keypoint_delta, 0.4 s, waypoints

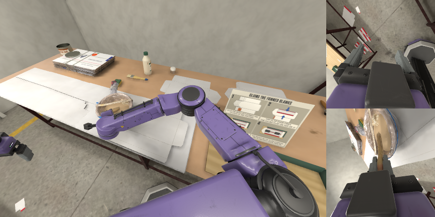R -296 499 369, -38 58 72, 27 81 -51, 17. L -577 435 119, -33 94 -8, 91 34 23, 94. Base. Head -17 50. Camera 1543, 0 77 64, 100 0 0

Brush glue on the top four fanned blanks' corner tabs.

R500500500505513491495485509 L500500500 B500500500
